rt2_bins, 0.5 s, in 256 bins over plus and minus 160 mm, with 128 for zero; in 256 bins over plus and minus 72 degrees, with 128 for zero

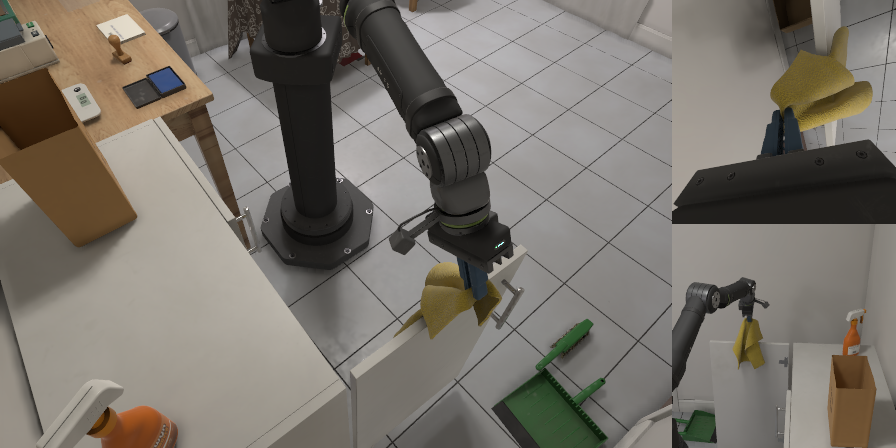R 752 442 912, 29 30 -91, -65 -64 -42, 5. Camera 1087 315 1490, -59 -13 -80, -16 99 -4

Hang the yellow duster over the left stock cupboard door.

0 151 151 73 136 119 128 246
